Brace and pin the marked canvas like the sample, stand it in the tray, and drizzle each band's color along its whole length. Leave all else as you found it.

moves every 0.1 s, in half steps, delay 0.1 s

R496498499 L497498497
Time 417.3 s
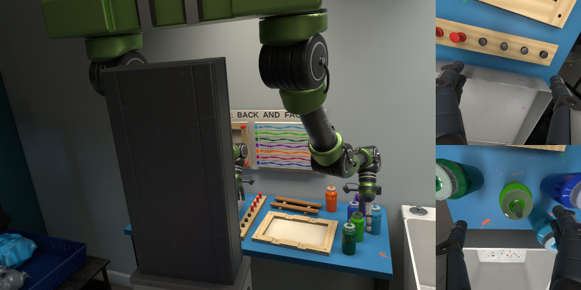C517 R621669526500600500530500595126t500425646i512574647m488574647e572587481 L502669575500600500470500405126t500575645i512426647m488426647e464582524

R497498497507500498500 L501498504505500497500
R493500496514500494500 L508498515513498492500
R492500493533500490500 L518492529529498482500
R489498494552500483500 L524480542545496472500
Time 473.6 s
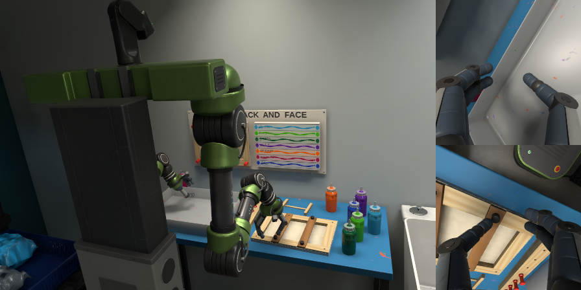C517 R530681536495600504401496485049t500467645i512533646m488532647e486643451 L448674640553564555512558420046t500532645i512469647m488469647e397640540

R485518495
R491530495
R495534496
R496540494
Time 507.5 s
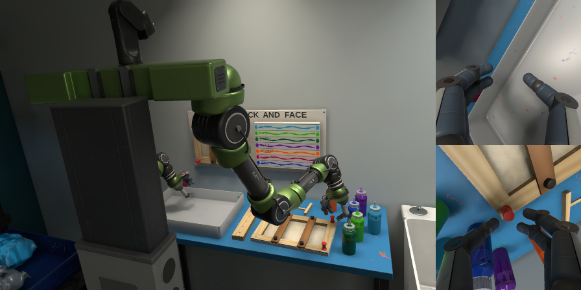C517 R601679559500597524441481578042t500471645i512534647m488527646e528630502 L448674640553564555512559420046t500532645i512469647m488469647e397640540

R464498539458498499500t500497500m500504500
R474508529469498498500t500498500
R481520513484498499500
R487528500
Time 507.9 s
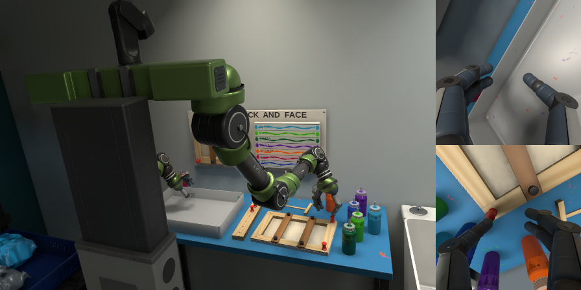C517 R595679565500600502439499580050t500466645i512533647m488532647e529625512 L448674640553564555512558420046t500532645i512469647m488469647e397640540

R489536494
R490542493
R493540496
Rt500504501
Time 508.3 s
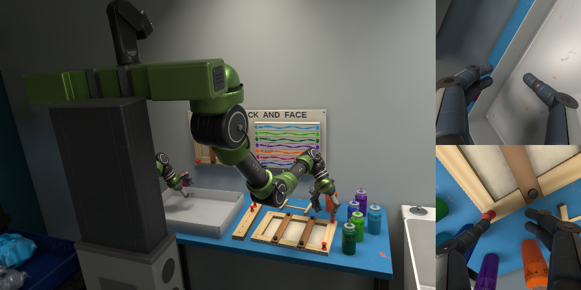C517 R595680565503600499439503579054t500461645i512533647m488533646e529624512 L447673640553564555512559420046t500532645i512469647m488469647e397640540

Rt500507501
Rt500512501
Rt500515501
Rt500517500
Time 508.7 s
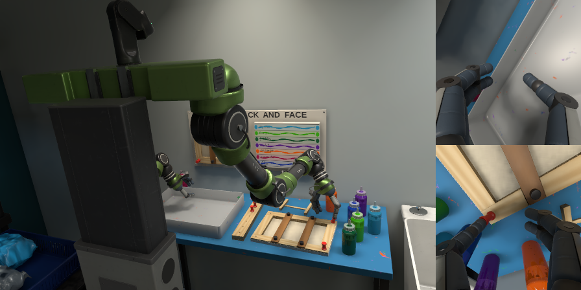C517 R595681565504600497439505579060t500456645i512533647m488533646e528624513 L447674640553564555512559420046t500532645i512469647m488469647e397640540

Rt500519500
Rt500520499
Rt500521499
Rt500522499
Rt500523498
Rt500524498
Rt500525497
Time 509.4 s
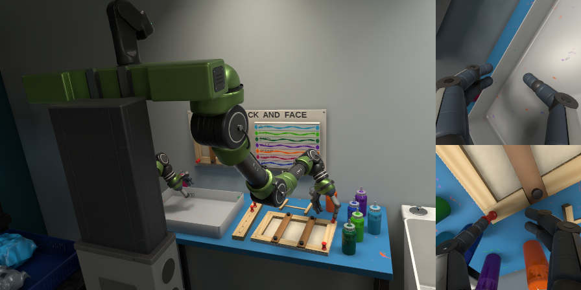C517 R596681564505600497440505579056t500460646i512533647m488533646e529624513 L448674640553564555512559420046t500532645i512469647m488469647e397640540

Rt500526497
R487526502t500527496
R489510501t500527496
R491492501t500527495
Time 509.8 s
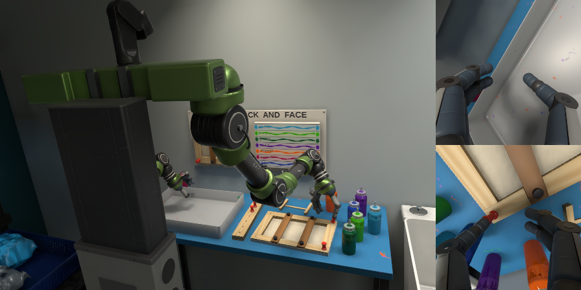C517 R596680564505600497439505579048t500468646i512533647m488533646e529624513 L448674640553564555512559420046t500532645i512469647m488469647e397640540

R496476499t500521496
R505454497t500504499
R502458492t500485503
Rt500480503
